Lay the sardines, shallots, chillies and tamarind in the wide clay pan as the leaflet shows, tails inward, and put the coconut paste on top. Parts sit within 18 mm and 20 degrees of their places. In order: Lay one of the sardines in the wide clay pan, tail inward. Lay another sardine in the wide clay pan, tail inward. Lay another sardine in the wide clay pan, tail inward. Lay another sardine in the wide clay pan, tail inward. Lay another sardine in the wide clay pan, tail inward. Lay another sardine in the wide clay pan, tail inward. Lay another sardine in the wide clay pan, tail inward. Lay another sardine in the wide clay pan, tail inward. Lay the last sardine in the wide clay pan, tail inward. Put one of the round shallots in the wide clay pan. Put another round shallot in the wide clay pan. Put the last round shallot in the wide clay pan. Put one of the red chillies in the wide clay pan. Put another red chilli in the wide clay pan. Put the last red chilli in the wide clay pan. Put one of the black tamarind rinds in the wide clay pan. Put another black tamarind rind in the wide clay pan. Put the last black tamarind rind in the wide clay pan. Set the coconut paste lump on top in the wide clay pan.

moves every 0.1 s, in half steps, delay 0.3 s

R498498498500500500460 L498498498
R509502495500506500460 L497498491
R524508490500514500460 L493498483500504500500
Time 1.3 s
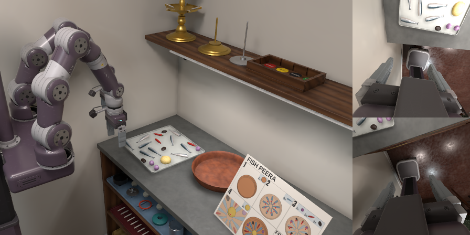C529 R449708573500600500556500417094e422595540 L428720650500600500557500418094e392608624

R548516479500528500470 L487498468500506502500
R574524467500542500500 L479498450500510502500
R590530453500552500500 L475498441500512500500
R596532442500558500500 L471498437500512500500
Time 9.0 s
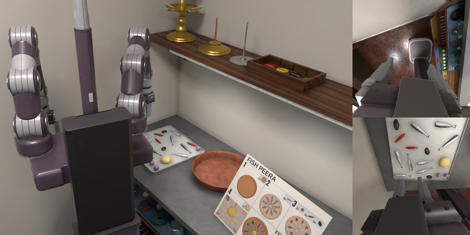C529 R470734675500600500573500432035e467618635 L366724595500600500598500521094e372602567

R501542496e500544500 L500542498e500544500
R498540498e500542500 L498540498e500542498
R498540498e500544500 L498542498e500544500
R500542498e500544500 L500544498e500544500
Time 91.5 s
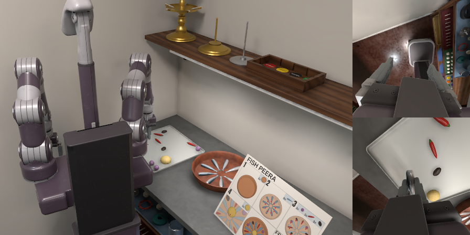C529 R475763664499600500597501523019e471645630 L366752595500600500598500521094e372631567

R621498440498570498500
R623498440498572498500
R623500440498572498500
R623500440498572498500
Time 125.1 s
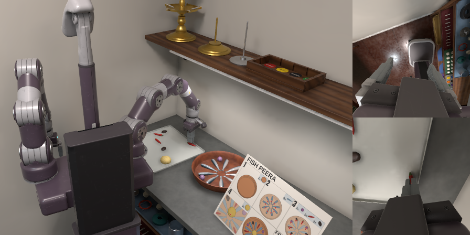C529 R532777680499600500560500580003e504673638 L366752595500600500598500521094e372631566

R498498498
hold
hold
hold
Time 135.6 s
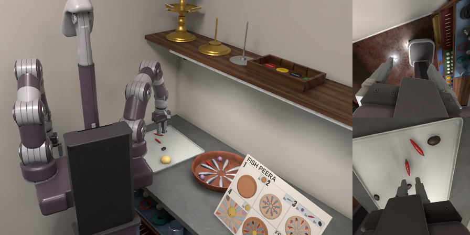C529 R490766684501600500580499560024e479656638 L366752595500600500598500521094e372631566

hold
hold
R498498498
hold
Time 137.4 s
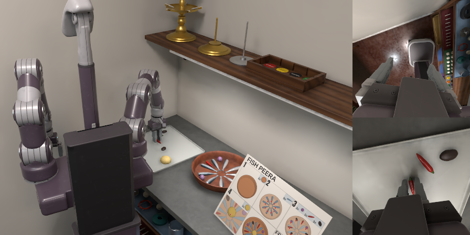C529 R485781688500600499580500560021e476670646 L366752595500600500598500521094e372631565

hold
R500496498500500500497
hold
R498498498502500500497
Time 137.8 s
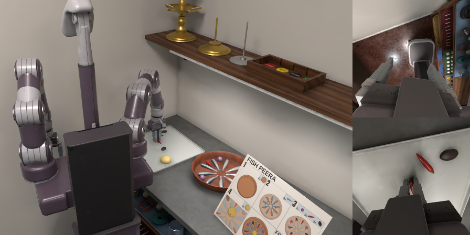C529 R485781688500600499580501559014e476670646 L366752595500600500598500521094e372631566

R498498498
R498498498500500500500
hold
hold
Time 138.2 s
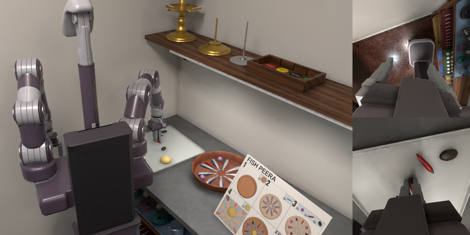C529 R485781688500600500580500559011e476670646 L366752595500600500598500521094e372631566

R500496498
hold
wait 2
R500478498
R503454494502502498500
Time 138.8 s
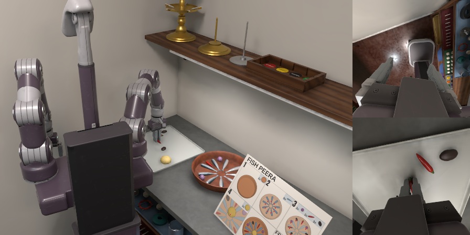C529 R485781688500600499580501559011e477670646 L366752595500600500598500521094e372631566

R523428481502510498500
R548418465500520500500
R579432448500534500500
R600458433500546500500
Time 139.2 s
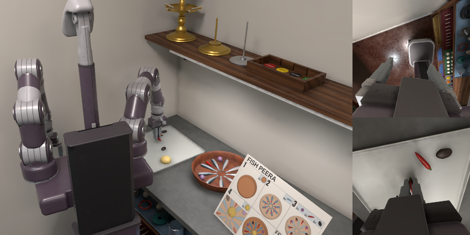C529 R486775688500600500581500559011e476666644 L366752595500600500598500521094e372631566

R613482427498556500500
R615494425498562502500
R613498423498568500500
R613498423498572500500
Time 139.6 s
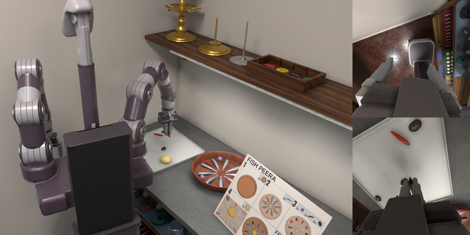C529 R503764677500600501594500535011e484655635 L366752594500600500598500521094e372631566

R615498423498574498500
R617498423498576498500
R615500423498578500500
R615500423498578500500
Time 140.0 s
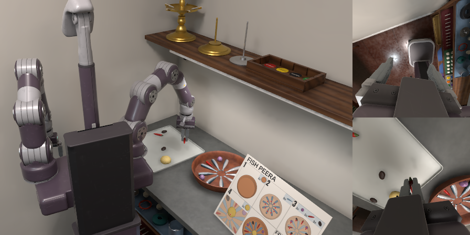C529 R526763662499600501599501488011e497653626 L366752595500600500598500521094e372631566

R615500423498576498500
R615500423498574498500
R615498425500570498500
R615500425500566498500
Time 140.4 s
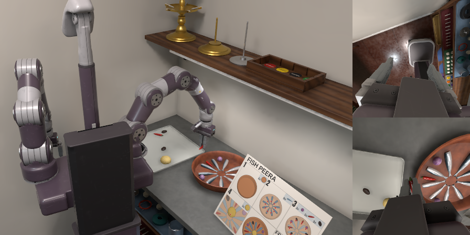C529 R550763647499600500578501438011e511656617 L366752595500600500598500521094e372631566

R615502425498560498500
R611506426498554498500
R597512434498542498500
R579520448500532498500
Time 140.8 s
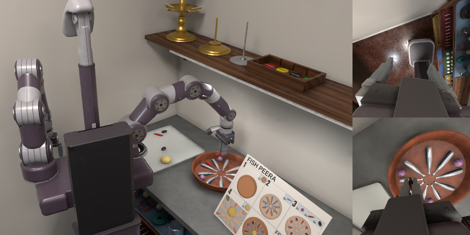C529 R574763631499600501540501408011e523662608 L366752594500600500598500521094e372631566

R552524466500518498500
R527524480500508498500e522534491 Le502500498
R509516491e510516498
Re506508501
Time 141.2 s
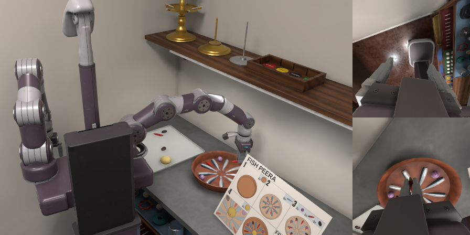C529 R593766619499600501514501401011e534674601 L366752594500600500598500521094e372631566

hold
hold
hold
hold
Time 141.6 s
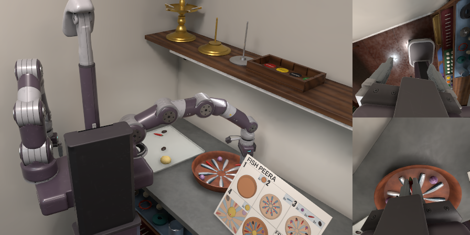C529 R595769618500600501512501401010e537679600 L366752594500600500598500521094e372631565

hold
hold
R498498500500502500500
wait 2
R498510500498494500500
R498522500498490500500
R498532498500490500500
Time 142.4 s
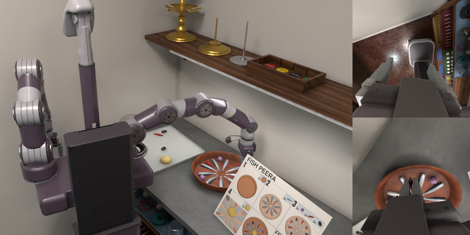C529 R595769618500600500511500401010e537679600 L366752594500600500598500521094e372631565

R498532498500492498500
R498530498
R498524500500498500500
R498516500
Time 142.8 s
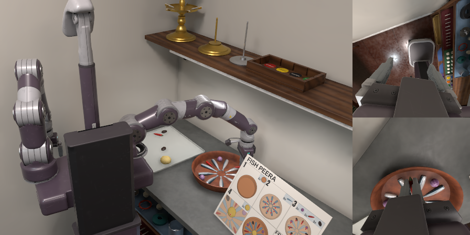C529 R595774618500600500516500401010e537682600 L366752594500600500598500521094e372631565

R498508500500500500505
R498502500
hold
hold
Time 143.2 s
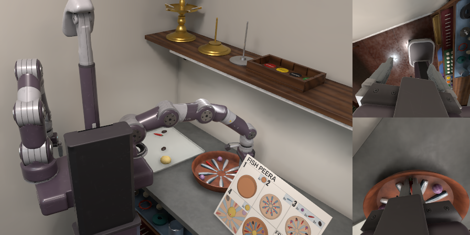C529 R595779618500600500519500402010e538686601 L366752594500600500598500521094e372631565

hold
hold
hold
hold
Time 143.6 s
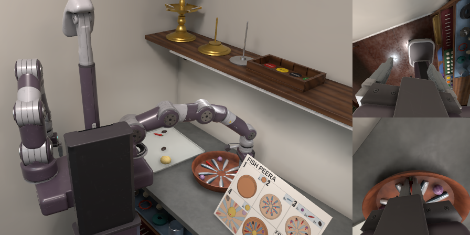C529 R595780618500600500519500402012e538687601 L366752594500600500598500521094e372631565

R498478500
R493458503502500500500
R477434515502502500500
R455424531500504500508
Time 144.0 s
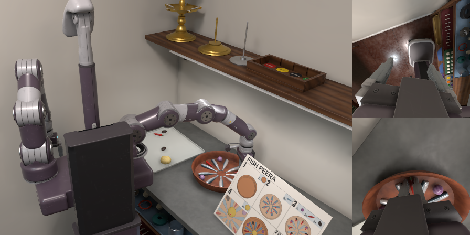C529 R595780618500600499519500402015e538687601 L366752594500600500598500521094e372631565

R429434554500508500500
R408458571500510500500
R399480577500512502500
R397492579500514502500
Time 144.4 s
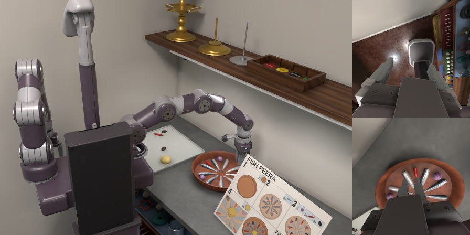C529 R589767622501600500517500401023e534675602 L366752594500600500598500521094e372631565

R396496581500516502500
R396498581500516502500
R396498581500516502500
R397498579500516500500
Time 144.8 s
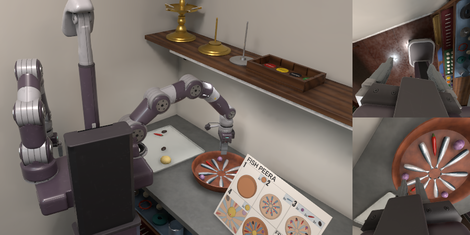C529 R569763638501600500508500400023e524662610 L366752594500600500598500521094e372631565

R395498579502516500500
R395498579502518502500
R397498579502518502500
R397500579500518502500
